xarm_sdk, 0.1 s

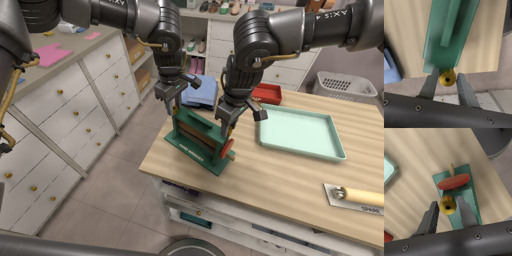R 490 -74 170, 0 0 -100, -79 61 0, 36. L 566 117 170, 0 0 -100, -86 51 0, 34. Base. Camera 127 8 588, 65 7 -76, 10 -99 0
right.set_servo_cartesian([489.7, -74.1, 169.9, 180.0, 0.1, -127.9])
right.set_gripper_position(276)
left.set_servo_cartesian([565.9, 117.0, 170.1, -179.9, 0.1, -120.5])
left.set_gripper_position(264)
base.move(0.0, 0.0, 0.0)

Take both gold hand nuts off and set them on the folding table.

right.set_servo_cartesian([489.7, -74.5, 170.3, 180.0, 0.0, -104.8])
right.set_gripper_position(212)
left.set_servo_cartesian([566.4, 116.7, 170.9, -179.9, 0.1, -97.1])
left.set_gripper_position(218)
